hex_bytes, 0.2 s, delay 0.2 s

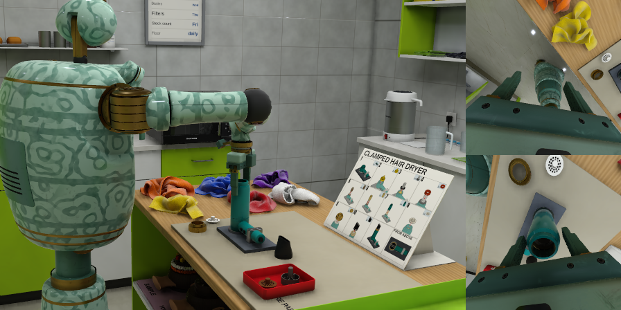R 36 484 1792, 1 100 -1, 46 0 89, 72. L -342 360 2016, -1 100 -1, 85 0 -53, 86. Base. Camera 647, 1 21 98, 100 -3 0

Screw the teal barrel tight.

7FF7FC80280980992684B80080080080080080038D800800800
